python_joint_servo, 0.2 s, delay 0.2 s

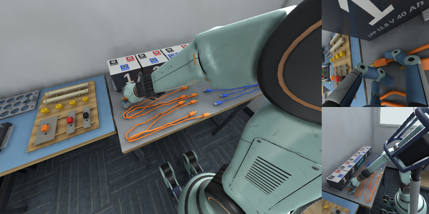R joints -15 -1 124 106 14 57, 513 196 25, 63 44 -64, -52 -38 -76, 45, tips 0 28 102, 25 17 146, -28 16 147. Torso joints 34. Base. Camera 86 180 448, 54 -24 -81, -41 -91 0
arm.servo_j([-0.258, -0.023, 2.170, 1.852, 0.239, 0.989])
arm.gripper.move(0.045)
arm.move_thumb(0.000, 0.028, 0.102)
arm.move_index(0.025, 0.017, 0.146)
arm.move_middle(-0.028, 0.016, 0.147)
torso.move(0.034)
base.move(0.000, 0.000, 0.000)

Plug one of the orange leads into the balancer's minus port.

arm.servo_j([-0.256, -0.026, 2.176, 1.851, 0.242, 0.996])
arm.gripper.move(0.043)
arm.move_thumb(0.000, 0.029, 0.102)
arm.move_index(0.025, 0.018, 0.148)
arm.move_middle(-0.024, 0.014, 0.147)
